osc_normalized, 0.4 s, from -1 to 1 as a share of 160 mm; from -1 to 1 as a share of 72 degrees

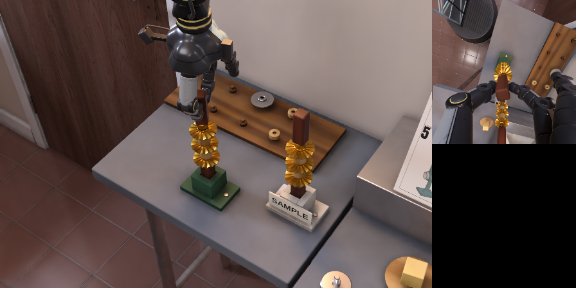R 536 -235 1117, -1 1 -100, 92 39 0, 20, tips 0 -25 176, 30 102 173, 0 18 178, -30 102 173. Camera -74 -903 1952, 48 50 -73, 68 -73 -6

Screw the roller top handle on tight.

[-0.002, -0.008, -0.001, -0.003, 0.001, -0.535, 0.93, 0.000, 0.000, 0.000, 0.000, -0.021, 0.010, 0.000, 0.000, 0.000, 0.000, -0.021, 0.004]
